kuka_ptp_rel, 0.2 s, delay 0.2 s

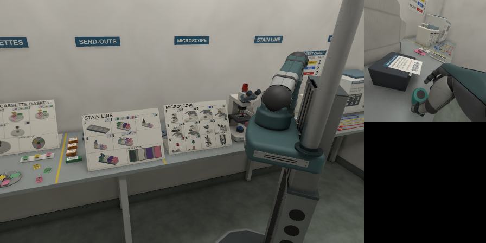R joints 104 67 97 -28 38, -54 -601 68, 31 -29 -91, -68 -73 1, 40, tips 15 9 125, 15 85 126, 7 44 74. Torso joints 756. Base. Camera 134 967 796, 29 -86 -43, -94 -33 3

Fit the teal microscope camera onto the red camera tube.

PTP_REL {A1 -0.03, A2 1.26, A3 -0.88, A4 -0.50, A5 -0.04}
GRIP(39.9)
